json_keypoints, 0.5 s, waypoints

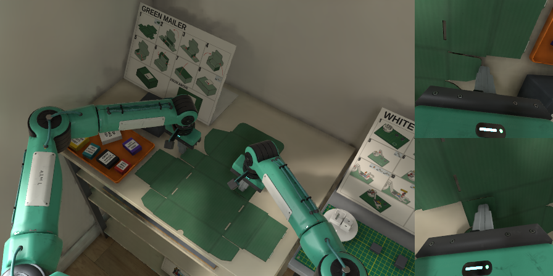R 675 113 820, 0 21 -98, 0 98 21, 0. L 679 358 820, 0 9 -100, 0 100 9, 0. Base. Camera 81 -187 1896, 50 37 -78, 59 -81 0
{"right": {"points": [675.4, 87.2, 937.4, 675.3, 103.0, 818.0, 675.3, 122.6, 822.3]}, "left": {"points": [678.8, 346.7, 939.1, 679.0, 367.5, 820.5, 679.1, 347.6, 818.7]}, "base": [0.0, 0.0, 0.000]}

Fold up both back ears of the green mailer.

{"right": {"points": [675.0, 88.8, 928.7, 674.5, 105.1, 809.4, 674.5, 124.7, 813.7]}, "left": {"points": [678.1, 371.9, 964.0, 678.5, 340.0, 847.9, 678.7, 321.2, 854.8]}}
